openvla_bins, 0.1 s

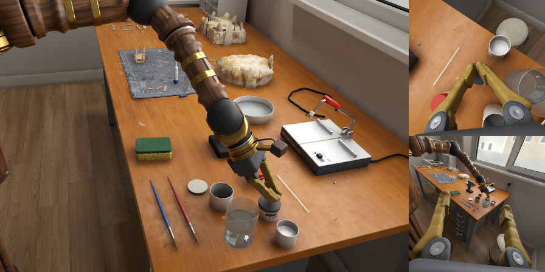R -243 112 323, 50 -41 76, 85 40 -35, 100. L 150 129 788, 53 80 29, -35 51 -78, 0. Camera 608, 6 -82 -57

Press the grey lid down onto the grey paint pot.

128 128 128 128 128 128 255 128 131 130 128 128 128 0
